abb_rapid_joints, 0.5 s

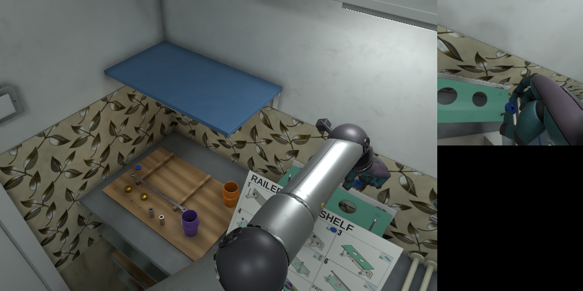R joints 46 47 53 61 -55 54 33, 698 -232 1167, 0 0 -100, 89 -46 0, 9, tips 17 30 106, 18 63 108, 6 45 63, -10 43 55, -22 42 51. Torso joints 743. Base. Camera 24 -288 1834, 59 44 -68, 60 -80 0
MoveAbsJ [46.0,47.2,53.1,61.2,-54.8,54.0,32.8], vmax, fine, tool0;
g_MoveTo 9.1;
Set_thumb [17.4,29.9,106.3];
Set_index [17.8,63.3,107.9];
Set_middle [6.2,44.6,63.0];
Set_ring [-10.1,43.3,55.4];
Set_little [-21.9,41.6,50.6];
Set_torso [742.5];
Set_base [0.0,0.0,0.0];

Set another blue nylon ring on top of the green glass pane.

MoveAbsJ [40.5,47.6,44.9,56.9,-57.9,58.4,47.6], vmax, fine, tool0;
g_MoveTo 0.0;
Set_thumb [17.4,32.7,104.7];
Set_index [17.8,58.4,106.0];
Set_middle [6.2,44.6,62.9];
Set_ring [-10.2,43.6,55.2];
Set_little [-21.4,41.6,50.6];
Set_base [0.0,0.1,0.0];
